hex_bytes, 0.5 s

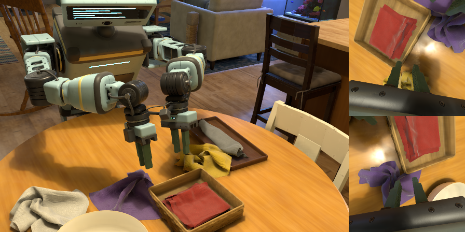R -54 593 823, 19 95 -25, 51 -32 -80, 26. L 52 593 904, 15 95 -27, -75 29 60, 26. Base. Camera 717, 2 47 88, 100 -5 0

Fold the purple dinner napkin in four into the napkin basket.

5B569F7AF95079E85BC40909A367AF6DC73B45BC42800800800
